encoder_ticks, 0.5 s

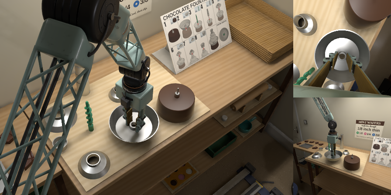R joints -15 47 104 0 28 15, 776 203 68, 0 0 -100, 0 -100 0, 39. Torso joints 224. Base. Camera 153 -297 1187, 52 37 -77, 62 -79 4
1875,2587,3234,2048,2369,2222,39,224,0,0,2048

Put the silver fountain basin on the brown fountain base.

1894,2530,3151,2048,2513,2203,29,224,0,0,2048
